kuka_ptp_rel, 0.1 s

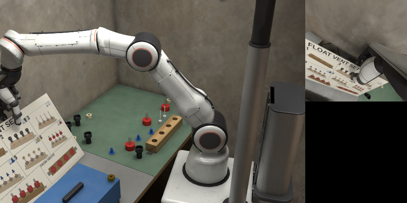R joints -11 31 63 -32 77 5, 748 123 260, -25 6 -97, 94 -23 -26, 20, tips 21 38 176, 22 96 178, 9 62 105, -14 57 94, -30 55 85. Torso joints 568. Base. Camera -35 1051 959, 24 -84 -49, -96 -27 -1

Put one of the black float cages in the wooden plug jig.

PTP_REL {A1 0.03, A2 0.06, A3 -0.70, A4 -0.22, A5 0.78, A6 -0.42}
GRIP(19.8)
